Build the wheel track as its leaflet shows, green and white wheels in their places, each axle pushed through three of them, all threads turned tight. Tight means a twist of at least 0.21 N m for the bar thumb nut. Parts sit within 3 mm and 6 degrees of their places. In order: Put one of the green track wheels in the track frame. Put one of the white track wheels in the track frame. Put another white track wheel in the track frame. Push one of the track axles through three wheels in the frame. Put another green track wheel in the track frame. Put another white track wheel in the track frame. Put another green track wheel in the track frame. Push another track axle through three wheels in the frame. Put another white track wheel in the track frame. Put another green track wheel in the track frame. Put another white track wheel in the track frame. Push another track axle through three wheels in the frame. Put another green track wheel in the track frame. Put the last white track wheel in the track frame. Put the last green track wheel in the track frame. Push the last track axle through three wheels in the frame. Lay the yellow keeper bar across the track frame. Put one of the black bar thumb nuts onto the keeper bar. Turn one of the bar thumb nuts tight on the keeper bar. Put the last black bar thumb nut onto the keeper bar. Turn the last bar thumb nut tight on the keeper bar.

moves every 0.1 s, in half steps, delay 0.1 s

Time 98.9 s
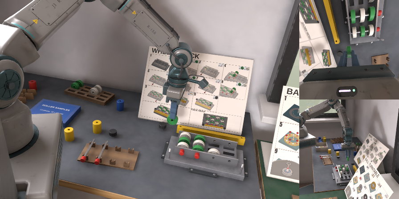C530 R535638458500600500471500404013e461528459

R609500426502496499500e586534456
R607500427502496499500
R602502430
R577512446499498498500
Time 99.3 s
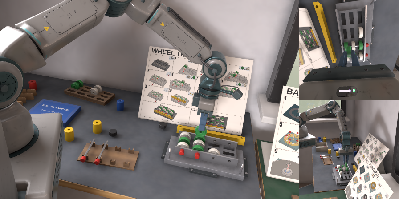C530 R558638442500600501474501403013e480535449

R547522466
R520530487
R505534497
R500522500
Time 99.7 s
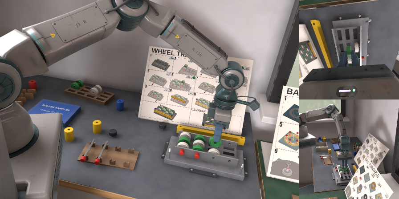C530 R567643436500600500475500403013e490543443

R498508501
hold
hold
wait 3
R501504502
